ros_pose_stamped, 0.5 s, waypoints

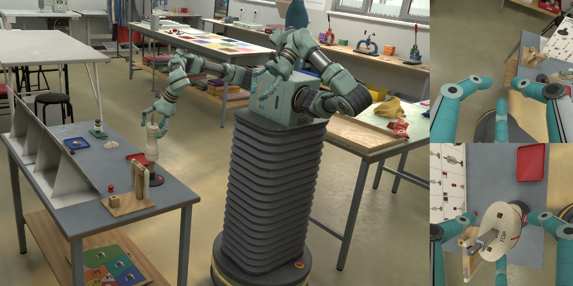R 608 -151 252, 26 -32 -91, -80 45 -39, 82, tips 0 -49 147, 42 24 147, -42 24 146. L 430 271 499, 64 -6 -77, 52 -70 49, 32, tips 0 24 146, 21 -12 146, -21 -12 146. Base. Camera 1411 1282 882, -57 -72 -38, -80 59 8
right_pose: {position: {x: 0.6076, y: -0.1511, z: 0.2519}, orientation: {x: -0.480, y: 0.852, z: -0.206, w: 0.036}}
right_gripper: {position: 0.0815}
right_thumb: {thumb_x: 0.0000, thumb_y: -0.0490, thumb_z: 0.1467}
right_index: {index_x: 0.0422, index_y: 0.0243, index_z: 0.1467}
right_middle: {middle_x: -0.0423, middle_y: 0.0240, middle_z: 0.1462}
left_pose: {position: {x: 0.4305, y: 0.2706, z: 0.4989}, orientation: {x: 0.870, y: 0.355, z: 0.304, w: 0.158}}
left_gripper: {position: 0.0322}
left_thumb: {thumb_x: 0.0000, thumb_y: 0.0241, thumb_z: 0.1463}
left_index: {index_x: 0.0211, index_y: -0.0117, index_z: 0.1465}
left_middle: {middle_x: -0.0209, middle_y: -0.0118, middle_z: 0.1464}
base: {forward: 0.0000, left: 0.0000, turn_left: 0.000}

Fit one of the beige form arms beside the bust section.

right_pose: {position: {x: 0.5917, y: -0.1435, z: 0.3408}, orientation: {x: -0.471, y: 0.842, z: -0.256, w: 0.061}}
right_gripper: {position: 0.0790}
right_thumb: {thumb_x: 0.0000, thumb_y: -0.0473, thumb_z: 0.1466}
right_index: {index_x: 0.0415, index_y: 0.0238, index_z: 0.1466}
right_middle: {middle_x: -0.0410, middle_y: 0.0238, middle_z: 0.1464}
left_pose: {position: {x: 0.4305, y: 0.2704, z: 0.4989}, orientation: {x: 0.870, y: 0.355, z: 0.304, w: 0.158}}
left_gripper: {position: 0.0323}
left_thumb: {thumb_x: 0.0000, thumb_y: 0.0246, thumb_z: 0.1464}
left_index: {index_x: 0.0209, index_y: -0.0111, index_z: 0.1468}
left_middle: {middle_x: -0.0202, middle_y: -0.0114, middle_z: 0.1466}
base: {forward: 0.0000, left: 0.0001, turn_left: 0.000}
